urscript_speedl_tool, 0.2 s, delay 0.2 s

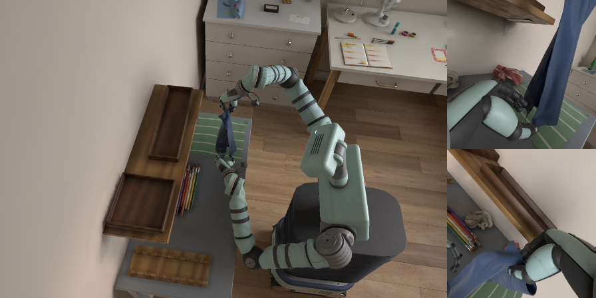R 50 1005 849, -2 100 -3, -100 -2 5, 0, tips 14 28 105, 17 40 105, 4 37 105. L 66 1217 766, 37 53 76, 90 0 -43, 31, tips 13 -17 104, 18 -61 105, 3 -61 106. Base. Camera 2111, 3 83 55, 100 -4 0

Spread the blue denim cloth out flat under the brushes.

speedl(in_tool([0.000, 0.000, 0.000, 0.00, 0.00, 0.00]), a=5) # right
rq_move(255) # right
set_thumb([0.000, 0.000, 0.000]) # right
set_index([0.000, 0.000, 0.000]) # right
set_middle([0.000, 0.000, 0.000]) # right
speedl(in_tool([0.004, -0.004, 0.070, 0.00, 0.00, 0.00]), a=5) # left
rq_move(156) # left
set_thumb([0.000, 0.000, 0.000]) # left
set_index([0.000, 0.000, 0.000]) # left
set_middle([0.000, 0.000, 0.000]) # left
set_base([0.000, 0.000, 0.00])
